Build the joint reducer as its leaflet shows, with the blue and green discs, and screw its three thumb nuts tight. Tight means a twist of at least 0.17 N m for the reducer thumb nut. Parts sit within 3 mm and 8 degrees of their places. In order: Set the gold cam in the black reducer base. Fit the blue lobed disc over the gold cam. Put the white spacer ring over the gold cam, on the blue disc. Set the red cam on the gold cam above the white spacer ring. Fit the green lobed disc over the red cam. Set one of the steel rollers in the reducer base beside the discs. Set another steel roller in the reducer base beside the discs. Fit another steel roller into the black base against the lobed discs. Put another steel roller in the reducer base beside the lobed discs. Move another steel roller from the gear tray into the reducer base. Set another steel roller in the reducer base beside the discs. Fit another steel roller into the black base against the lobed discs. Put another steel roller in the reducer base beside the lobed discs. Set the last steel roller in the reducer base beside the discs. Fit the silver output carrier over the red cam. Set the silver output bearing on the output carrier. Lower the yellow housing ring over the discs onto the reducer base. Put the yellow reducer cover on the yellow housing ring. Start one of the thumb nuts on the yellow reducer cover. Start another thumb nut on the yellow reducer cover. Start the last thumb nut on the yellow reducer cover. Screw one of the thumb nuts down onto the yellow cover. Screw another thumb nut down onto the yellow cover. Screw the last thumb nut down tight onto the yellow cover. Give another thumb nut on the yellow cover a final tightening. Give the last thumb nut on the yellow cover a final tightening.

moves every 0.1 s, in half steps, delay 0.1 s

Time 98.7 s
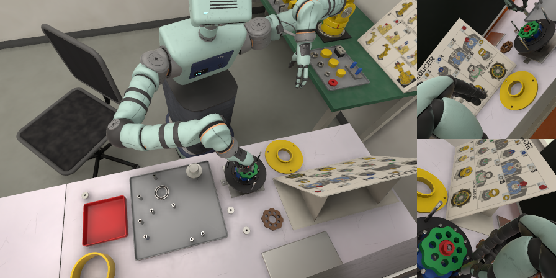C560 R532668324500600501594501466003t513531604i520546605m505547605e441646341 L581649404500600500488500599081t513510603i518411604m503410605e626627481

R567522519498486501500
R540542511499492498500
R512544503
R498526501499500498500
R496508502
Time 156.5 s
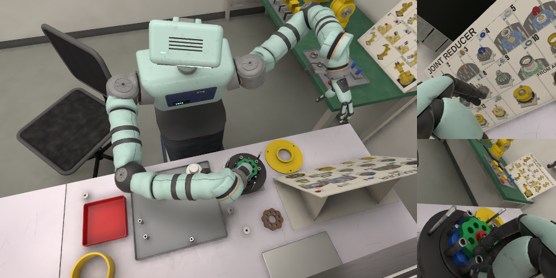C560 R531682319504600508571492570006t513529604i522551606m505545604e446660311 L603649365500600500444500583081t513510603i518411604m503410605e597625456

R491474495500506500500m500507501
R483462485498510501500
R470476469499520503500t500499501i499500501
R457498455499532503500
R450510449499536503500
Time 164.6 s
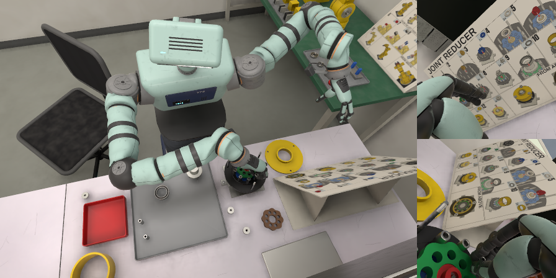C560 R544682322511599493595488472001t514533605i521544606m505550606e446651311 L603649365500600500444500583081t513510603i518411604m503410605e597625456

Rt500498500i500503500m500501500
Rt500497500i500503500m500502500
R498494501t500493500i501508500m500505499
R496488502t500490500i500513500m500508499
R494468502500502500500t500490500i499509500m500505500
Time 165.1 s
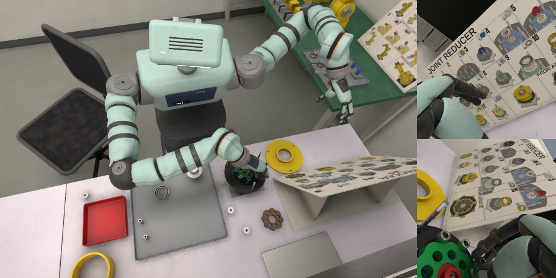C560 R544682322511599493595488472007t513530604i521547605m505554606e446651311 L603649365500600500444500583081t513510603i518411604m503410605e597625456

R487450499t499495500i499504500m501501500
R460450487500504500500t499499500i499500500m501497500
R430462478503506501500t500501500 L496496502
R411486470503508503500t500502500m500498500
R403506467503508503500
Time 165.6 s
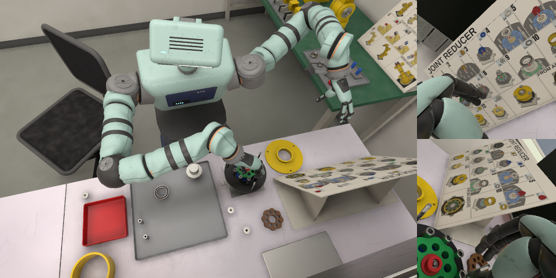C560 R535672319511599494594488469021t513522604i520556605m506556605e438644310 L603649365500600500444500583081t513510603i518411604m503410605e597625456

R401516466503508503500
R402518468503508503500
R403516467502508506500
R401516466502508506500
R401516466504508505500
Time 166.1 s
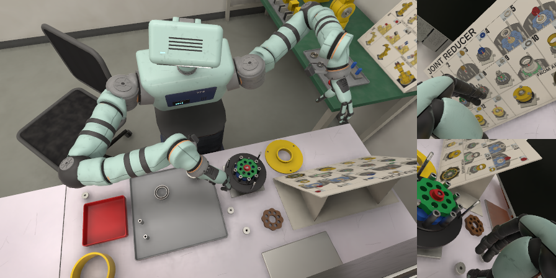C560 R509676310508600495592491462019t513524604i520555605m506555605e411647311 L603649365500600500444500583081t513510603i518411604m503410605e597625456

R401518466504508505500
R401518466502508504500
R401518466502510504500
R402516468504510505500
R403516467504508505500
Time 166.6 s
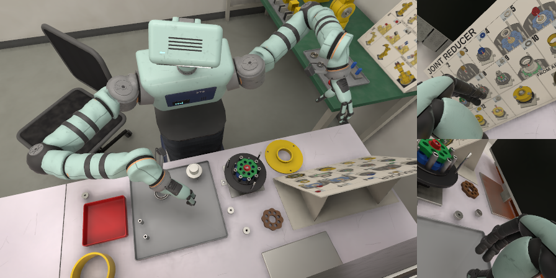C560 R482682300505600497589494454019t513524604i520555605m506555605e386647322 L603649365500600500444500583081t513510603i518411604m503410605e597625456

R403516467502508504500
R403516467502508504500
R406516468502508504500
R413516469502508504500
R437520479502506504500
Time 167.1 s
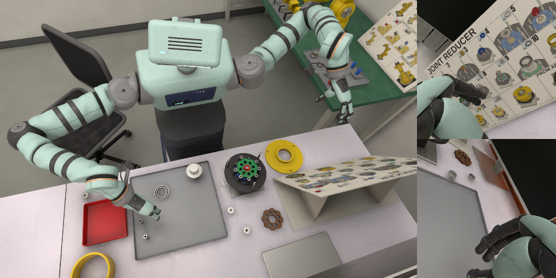C560 R456687291502600499585498447019t513524604i520555605m506555605e370644338 L603649365500600500444500583081t513510603i518411604m503410605e597625456

R463522490
R483512496501502502500
R496502500
hold
hold
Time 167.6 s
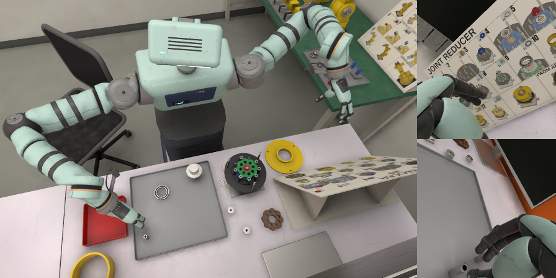C560 R446691288500600500583500445019t513524604i520555605m506555605e367643343 L603649365500600500444500583081t513510603i518411604m503410605e597625456

R501516502t500497500i500502500m500502500
R501536502
R499538503
R499530503
R501516502
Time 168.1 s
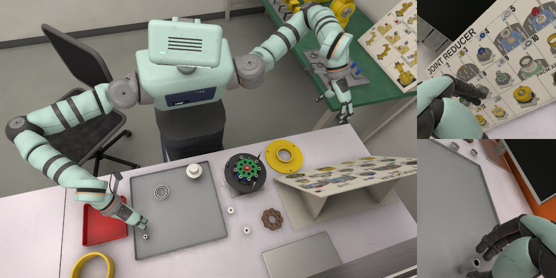C560 R446698288500600500583500445023t513521605i520557605m506557605e367645342 L603649365500600500444500583081t513510603i518411604m503410605e597625456

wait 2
R499496503
Rt500504500i500497500m500497500
Rt500506500i500495500m500495500
Ri500495500m500495500
Rt500505500i500494500m500495500
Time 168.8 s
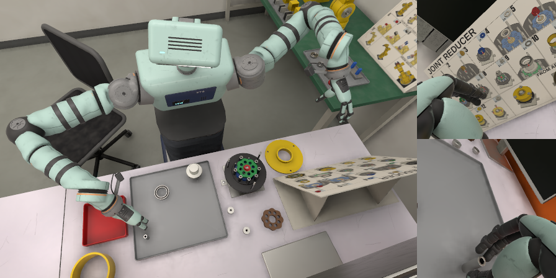C560 R446700288500600500583500445019t513524605i520555605m506555605e367646342 L603649365500600500444500583081t513510603i518411604m503410605e597625456

Rt500504500i500494500m500495500
Rt500504500i500494500m500495500
Rt500505500i500494500m500494500
Rt500503500i500494500m500494500
Rt500503499i499497499m500498499
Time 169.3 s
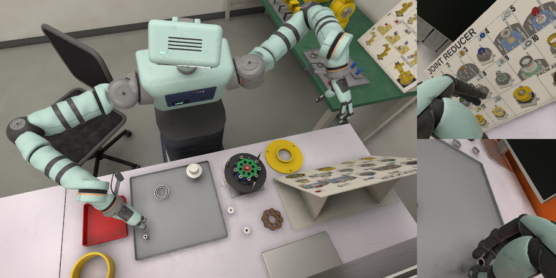C560 R446700288500600500583500445006t513529605i521547606m506548606e367646342 L603649365500600500444500583081t513510603i518411604m503410605e597625456

Rt501508497i498496498m499497498
R501492502t502514495i498495497m499496497
R509476507500496500500t502515495i498494497m499495497
R521462515500490500500i498492497m500494497
R547460528499480498500
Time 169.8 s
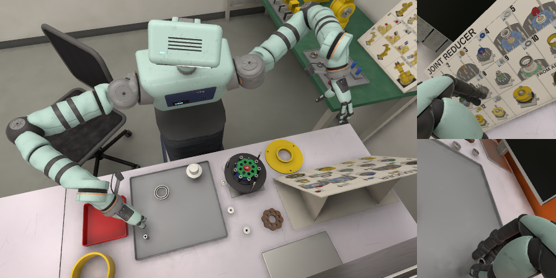C560 R447698288500600500584500446003t513531604i520546606m505546605e367646341 L603649365500600500444500583081t513510603i518411604m503410605e597625456

R568462538499470498500
R577462543501464497500
R578462545501464497500e546512450
R578462545499466498500e551506450
R578460545501466497500
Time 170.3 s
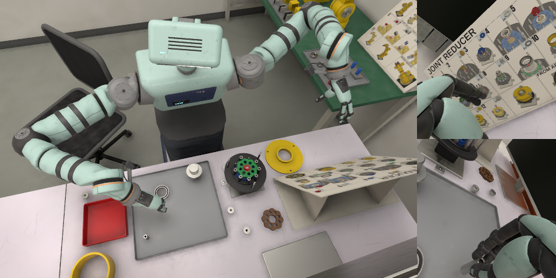C560 R465688298502600501596499471003t513531604i520546606m505547605e375648332 L603649365500600500444500583081t513510603i518411604m503410605e597625456

R578462545501464497500
R577464543501464497500
R577462543500466496500
R577462543498466496500
R578462545498464496500
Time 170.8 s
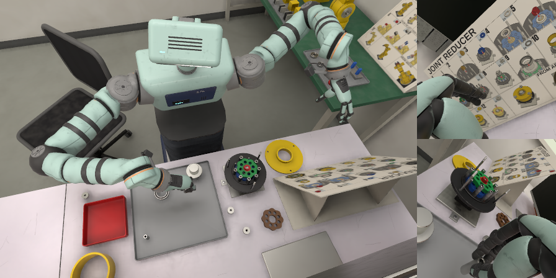C560 R487678310503600502600497504003t513531604i520546606m505547605e392649319 L603649365500600500444500583081t513510603i518411604m503410605e597624456

R576462546500464496500
R576462546498466496500
R575462544498466496500
R575462544500466496500
R575462544498466496500
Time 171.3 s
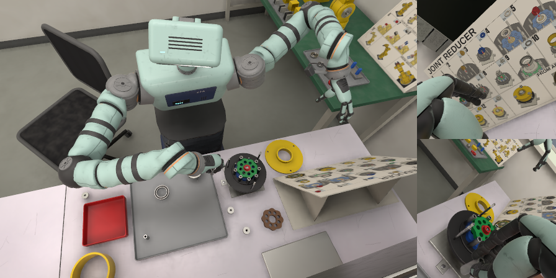C560 R509668321505600502593495537003t513531604i520546606m505547605e416646310 L603649365500600500444500583081t513510603i518411604m503410605e597624456

R576464546498466496500
R576466546498466496500
R575480544498466496500
R572502541498468494500
R554534531498474494500
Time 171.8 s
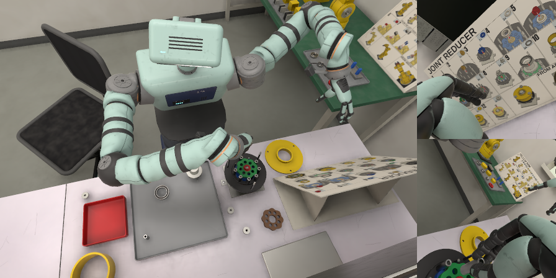C560 R531660333506600504575493565003t513531604i520546606m505547605e444642311 L603649365500600500444500583081t513510603i518411604m503410605e597624456

R535558522498484496500
R516560513499492498500
R504546505
R498524501
hold
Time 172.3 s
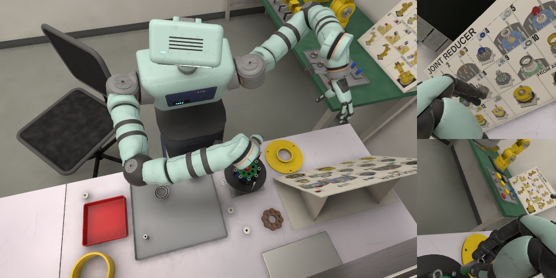C560 R540673338507600504565492576003t513531604i520546606m505547605e455652313 L603649365500600500444500583081t513510603i518411604m503410605e597624456

hold
hold
R497504503501500502500
R497512503501500506500
R499510503
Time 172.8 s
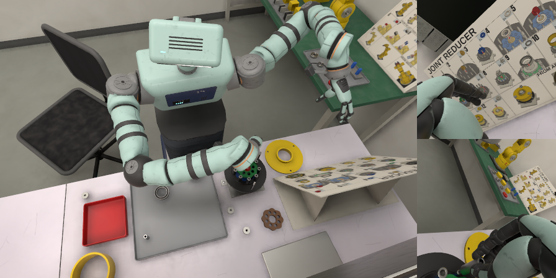C560 R540676339506600504565493576003t513531604i520546606m505547605e455653313 L603649365500600500444500583081t513510603i518411604m503410605e597624456

hold
R498500501500500500500
hold
R496500500
R496502502
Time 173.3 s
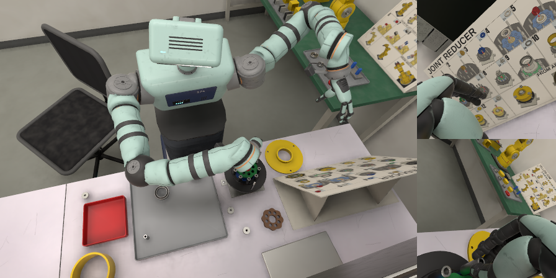C560 R540677339504600504565494576003t513531604i520546606m505547605e455653314 L603649365500600500444500583081t513510603i518411604m503410605e597624456

R498508501
R497514499
R496514500t500513496
R496510500
R498506501
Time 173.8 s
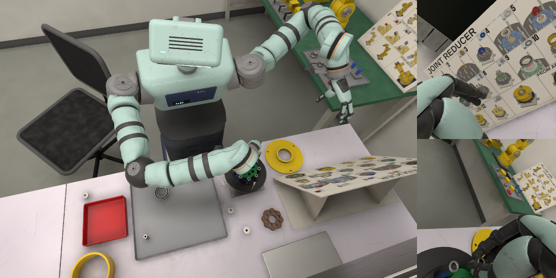C560 R540681338504600504565494576003t512531604i520546606m506547605e455655314 L603649365500600500444500583081t513510603i518411604m503410605e597624456

R500504504
hold
hold
Rt503513495m499493497
hold
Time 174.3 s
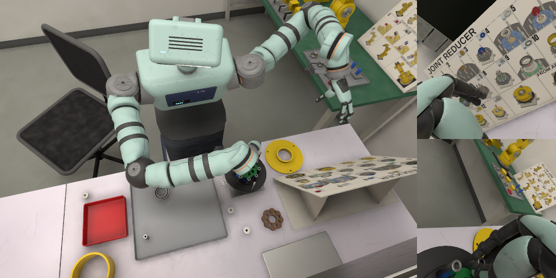C560 R540682339504600504565494576003t511531605i520546606m506547605e455656314 L603649365500600500444500583081t513510603i518411604m503410605e597624456

Rt502510497i499494498m500495498
Rt500503499i500498499m500499499
R498498501500498500500t499499500i500501500m501501500
Rt500499500m500502500
R499496503500500500500t500498500i500502500m500502500
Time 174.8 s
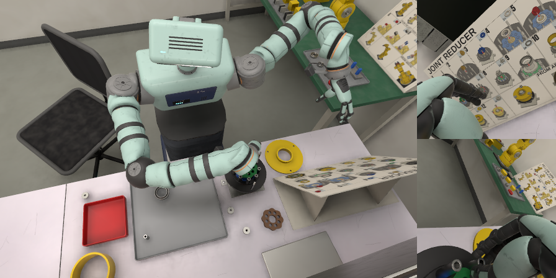C560 R540682338504600504565494576005t511529605i520547606m506548606e455656314 L603649365500600500444500583081t513510603i518411604m503410605e597624456

Rt500498500i500502500m500502500
Rt500495500i499507500m500505500
R496496502t501494500i499508500m500506500
R496490502t501496500i500506500
R496468500500502500500
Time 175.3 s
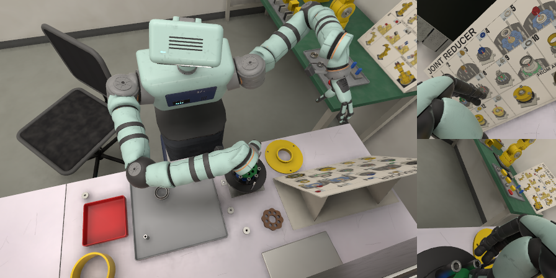C560 R540682339504600504565494576017t512524605i519554606m506554606e455656314 L603649365500600500444500583081t513510603i518411604m503410605e597624456

R491446495500504500500
R471438484500514500500
R452442468500524500500
R436468457501530502500
R430496452501534502500
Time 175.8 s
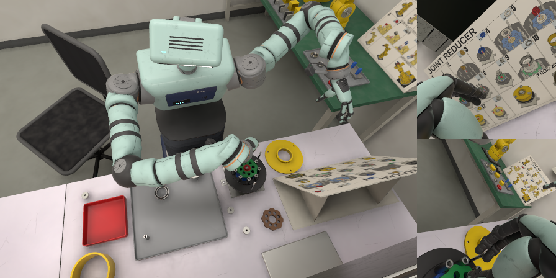C560 R533669333504600503575494566019t512523605i520556606m505555606e448648312 L603649365500600500444500583081t513510603i518411604m503410605e597624456

R427510451501536502500
R427514451502536504500e411500494
R430514452502536504500
R430514452501536502500
R427516451501534502500
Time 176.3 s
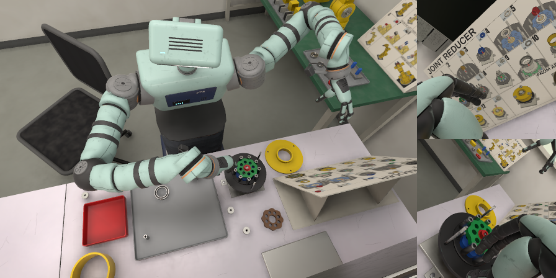C560 R513673319504600503593496537019t512523605i520556606m505555606e423648309 L603649365500600500444500583081t513510603i518411604m503410605e597625456

R427516451499534503500
R429516450500536504500
R429514450501536502500
R427516451501536502500
R427516451499536503500
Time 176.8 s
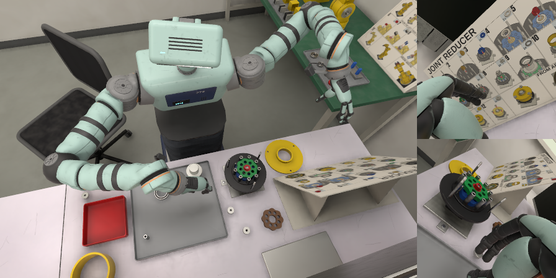C560 R494678305503600502600497503019t512523605i520556606m505555606e401649314 L603649365500600500444500583081t513510603i518411604m503410605e597625456

R429516450499536503500
R430514452499536503500
R430514452499536503500
R429516450499536503500
R429516450499536503500
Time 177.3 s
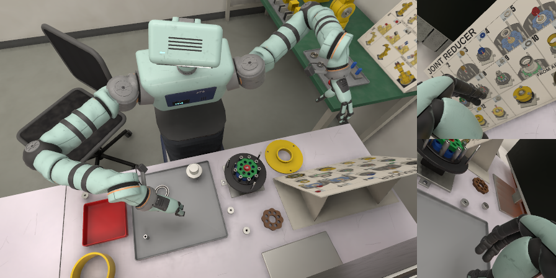C560 R474683291501600501595499469019t512523605i520556606m505555606e385648323 L603649365500600500444500583081t513510603i518411604m503410605e597625456

R430516452498536501500
R430514452498536501500
R432516453498534501500
R449520467499524503500
R470522480499514503500
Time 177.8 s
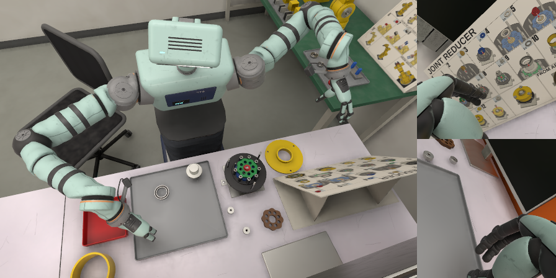C560 R455688277501600500580499440019t512523605i520556606m505555606e375646332 L603649365500600500444500583081t513510603i518411604m503410605e597625456

R485512491500508500500
R496502500
hold
hold
R501516502t501499500i500501500m500502500
R501536502498500501500t501498500i500502500
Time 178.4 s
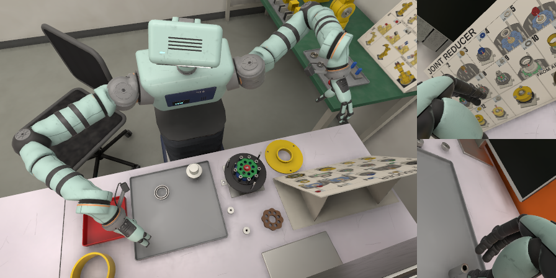C560 R452691276500600500577500436019t512523605i520556606m505555606e374647333 L603649365500600500444500583081t513510603i518411604m503410605e597625456

R501538502
R499530503
R499516503t500499500
hold
hold
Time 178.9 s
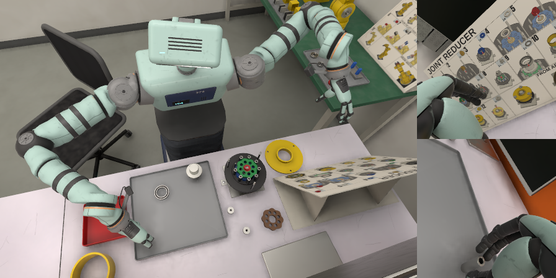C560 R452700276500600500577500436023t513521605i520557606m506557606e374651332 L603649365500600500444500583081t513510603i518411604m503410605e597625456

Rt500504500i500495500m500496500
R499496503500498500500t500506500i500493500m500494500
Ri500493500m500494500
Rt500505500i500493500m500494500
Rt500505500i500493500m500494500
Rt500505500i500493499m500493499
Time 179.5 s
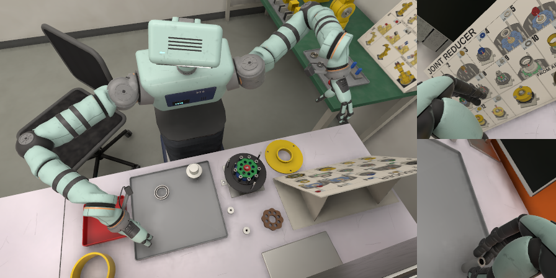C560 R452700276500600500577500437011t513527605i520550606m506551606e374651333 L603649365500600500444500583081t513510603i518411604m503410605e597625456

Rt500502500i500493499m500493499
R501498502500502500500t500505498i499496498m500497498
R501496502t501512496i498496498m499496497
R501492502t502517494i498495498m499496497
R508478508t502515494m499495497
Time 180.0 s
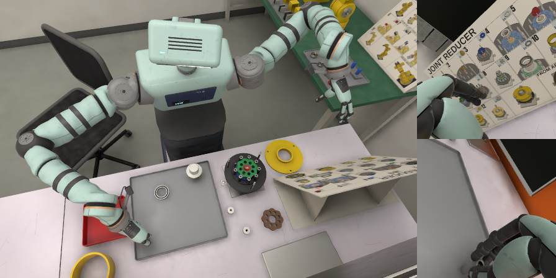C560 R453700276500600500577500436004t512529605i520545606m506546605e374651332 L603649365500600500444500583081t513510603i518411604m503410605e597625456

R519464518t502514495i498492497m500493497
R541460535t501512496
R563464551497500499500t501511496i497491496m500492496
R573464558e530492472
R573464560499500498500i498493497e537488469
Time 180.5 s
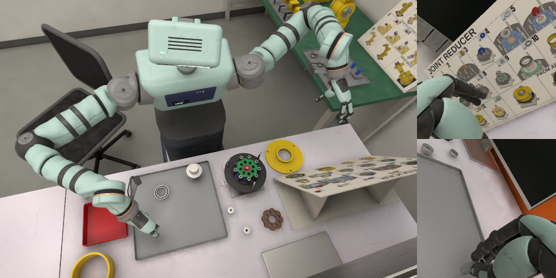C560 R462692283500600499577499436001t513532604i520544605m506547606e377648330 L603649365500600500444500583081t513510603i518411604m503410605e597625456

R573464560499500498500
R573464560497500499500
R573466560497498499500
R573464558
R573464560499500498500
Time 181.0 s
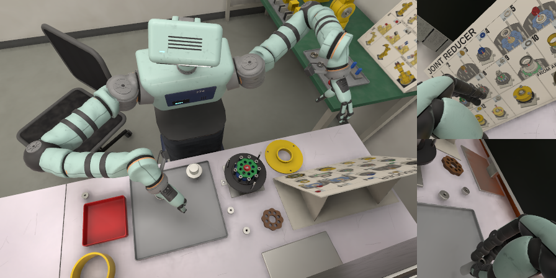C560 R482683299501600496577497436001t513531604i521544605m506547606e390645321 L603649365500600500444500583081t513510603i518411604m503410605e597624456

R573464560498500496500
R571464561
R571464561497500499500
R571464559497500499500
R571464559498500496500
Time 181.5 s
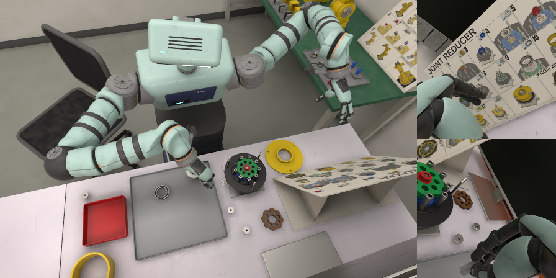C560 R503674314502600495577495436001t513531604i521544605m506547606e412637312 L603649365500600500444500583081t513510603i518411604m503410605e597624456

R571464559498500496500
R571470559
R564492553497500499500
R554516546
R531532528
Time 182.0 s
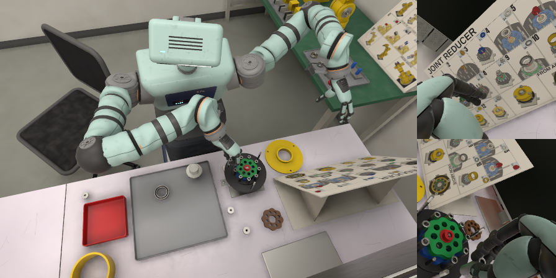C560 R523667330503600493577494436001t513531604i521544605m506547606e437626313 L603649365500600500444500583081t513510603i518411604m503410605e597624456

R509536511498498496500
R499522503
hold
R496496502500500500500
hold
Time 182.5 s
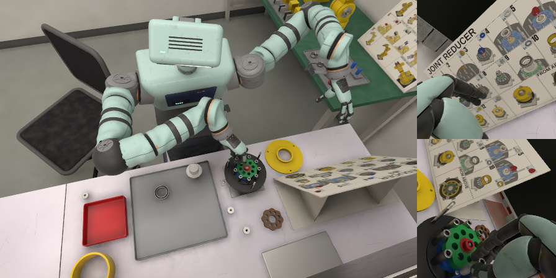C560 R527674333504600492577492437001t513531604i521544605m506547606e443629313 L603649365500600500444500583081t513510603i518411604m503410605e597624456

R499498503
R497506503497500499500
R496510506495500498500
R496508506495500498500t503512496i498494498m499491496
R497504503
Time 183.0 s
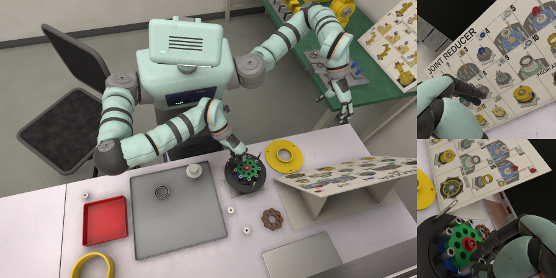C560 R527676334505599490577490437001t513531604i521544605m506547606e444630313 L603649365500600500444500583081t513510603i518411604m503410605e597624456

R501500502
R501498502
R499500503t500512496m500493497
R498502501
R498500501
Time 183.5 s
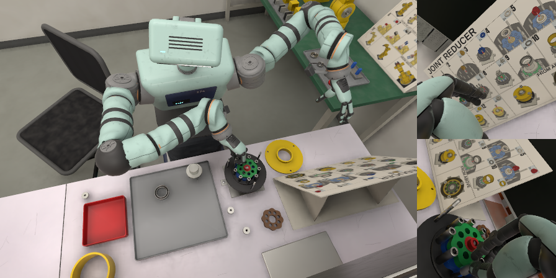C560 R528677334505599489577489437001t515532604i521545606m505546605e444630313 L603649365500600500444500583081t513510603i518411604m503410605e597624456

hold
hold
R498506501
R500514500
R500514500
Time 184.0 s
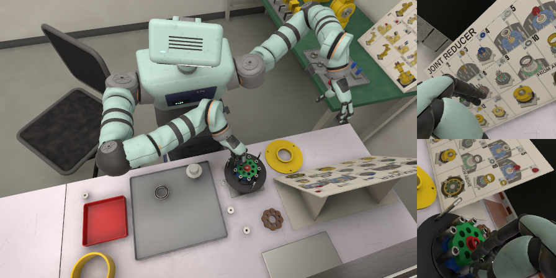C560 R528678334505599489577489437001t514532604i521545606m505546606e445631313 L603649365500600500444500583081t513510603i518411604m503410605e597624456

R498508501
R496506502
R495506504
hold
hold
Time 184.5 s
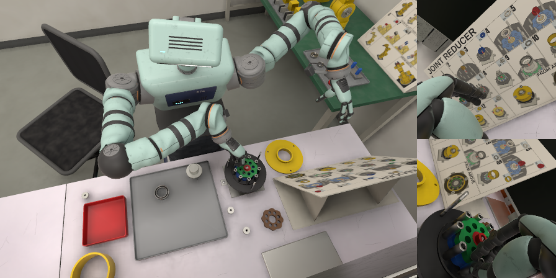C560 R528682334505599489577489437001t514532604i521545606m505547606e445634313 L603649365500600500444500583081t513510603i518411604m503410605e597624456

hold
hold
Li501500500
Lm501500500
Li502500500m502500500
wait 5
Rt500506498i499496499m500496498
Rt500499500i500499500m500499500
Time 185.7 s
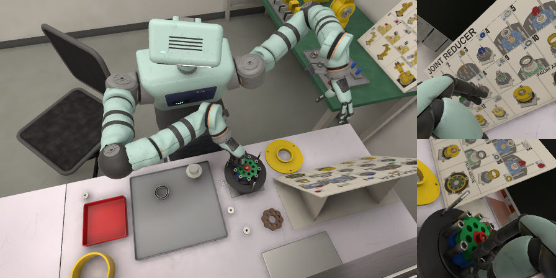C560 R528682334505599489577489437001t514532604i521545606m505547606e445634313 L603649365500600500444500583081t513510603i520411604m505411605e597624456

Ri500501500m500501500
Rt500499500i500502500m500502500
Rt500498500i500503500m500502500
Rt500497500i500503500m500503500
R498496501t500492500i500510499m500508499
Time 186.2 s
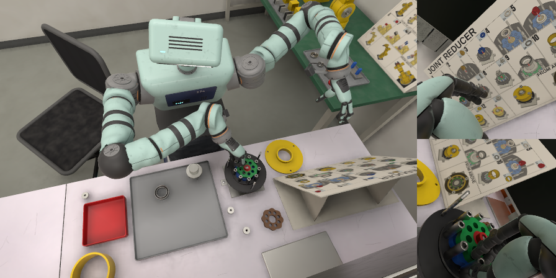C560 R528682334505599489577489437007t514529604i521548606m505549606e445634313 L603649365500600500444500583081t513510603i520411604m505411605e597624456

R498490501t499494500i499508499
R496472502t499497500m500504499
R491452499i499501500
R467444490500504500500
R439448478503508501500
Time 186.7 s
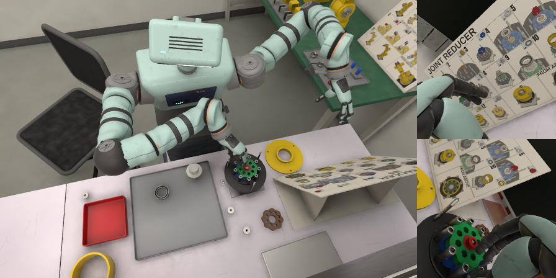C560 R526675334505599489577489437019t513523604i520555605m505556605e444630313 L603649365500600500444500583081t513510603i520411604m505411605e597624456

R418454470504508500500
R408460467505510502500e400492501
R405462464505512502500
R406462464505512502500
R405460466505510502500
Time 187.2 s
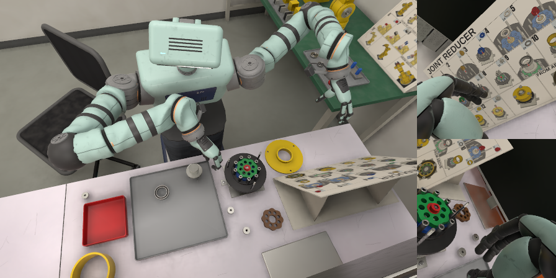C560 R503664324504600493570492429019t513524604i520555605m505556605e419624314 L603649365500600500444500583081t513510603i520411604m505411605e597625456

R403462467505510502500
R402462470503512503500
R401462477504512505500
R399464486506510504500
R397466498505510502500
